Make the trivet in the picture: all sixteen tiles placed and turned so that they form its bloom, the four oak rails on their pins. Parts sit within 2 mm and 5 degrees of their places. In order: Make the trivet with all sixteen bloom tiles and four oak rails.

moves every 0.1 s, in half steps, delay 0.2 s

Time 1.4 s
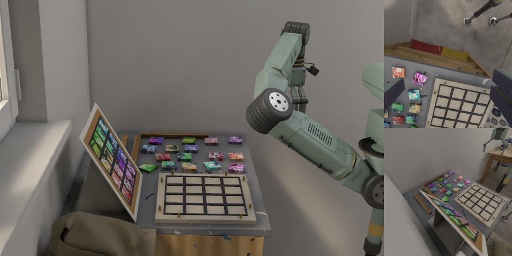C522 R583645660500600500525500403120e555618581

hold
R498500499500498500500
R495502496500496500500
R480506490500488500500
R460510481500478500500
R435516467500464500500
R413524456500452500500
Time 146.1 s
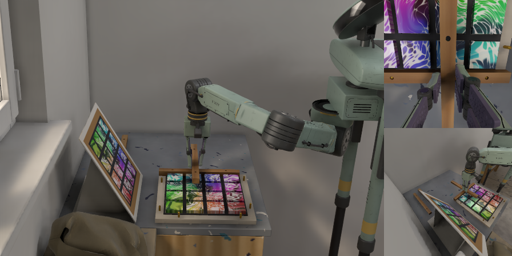C522 R516691654499600500400499497021e576635582

R608500413e637522451
R599500419e644510466
R585502431
R568502444
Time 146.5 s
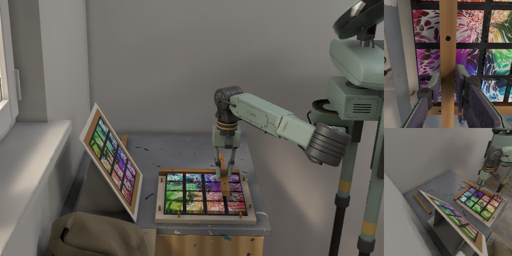C522 R538691636499600500400499497021e605638571

R547506463
R527508477
R514508488
hold
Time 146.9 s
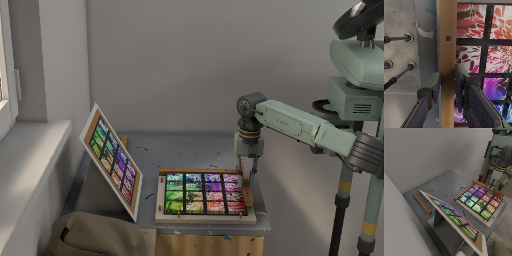C522 R551692626499600500400499497021e621642569

hold
hold
R498500499
hold
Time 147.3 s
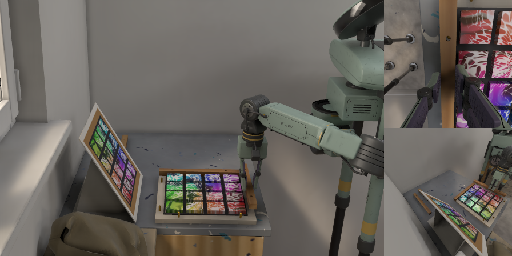C522 R552693625500600500400500497021e622642569

R498502499
R498506499
R500512500
R500514500
R500516500
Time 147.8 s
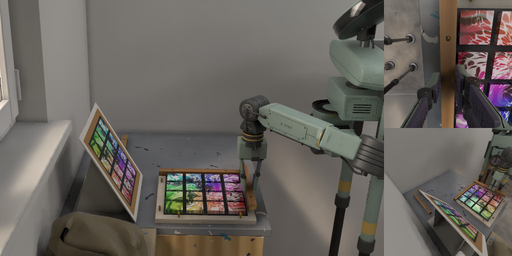C522 R551694625500600500400500497021e622643569

R500516500
R500514500
R500510500
hold
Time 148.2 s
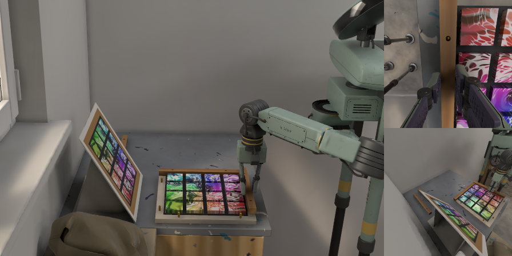C522 R551697625500600500400500497021e622644568

hold
hold
R500500500500500500510
R500500500500500500507
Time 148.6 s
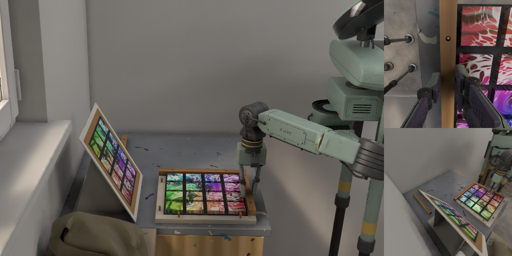C522 R551698625500600500400500497021e622644568

hold
hold
R500496500
R500488500
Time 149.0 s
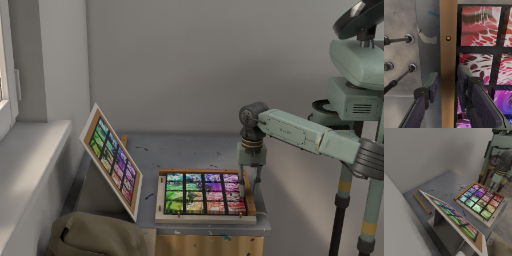C522 R551698625500600500400500497028e622644568

R499482502
R494478505
R482484514
R468492526
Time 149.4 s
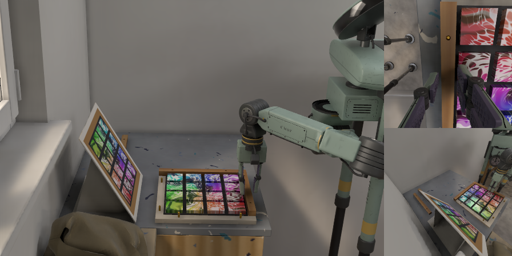C522 R551695625500600500400500497028e621642569

R449498539500500500508
R429500557e395476515
R412500570e372478526
R402500580500498500500e363478539
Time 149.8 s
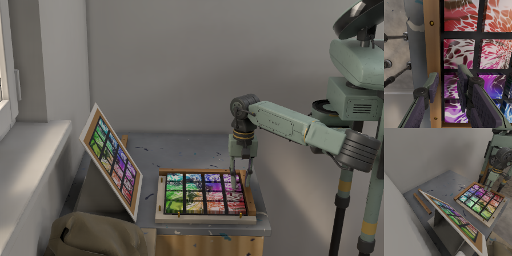C522 R541694633500600500400500497035e607638571

R394500584500498500494e363480551
R394500584e372486560
R393498585500500503500e379492568
R396498585e390496573
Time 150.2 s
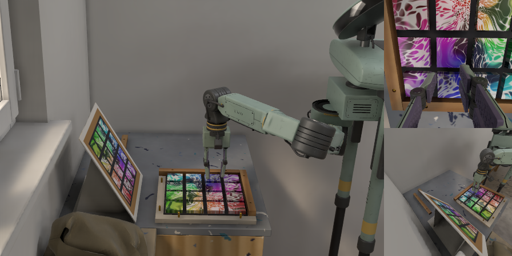C522 R520694650501600500400501496030e578634581

R393500585e395502579
R394502584500498503500e403506585
R392500587e407512593
R393500585
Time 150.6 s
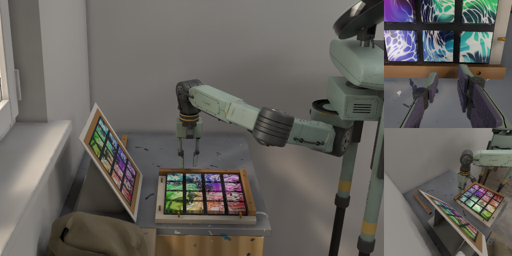C522 R499694667501600500400501496030e556634598

R398500582
R402500577
R416500565
R431500554
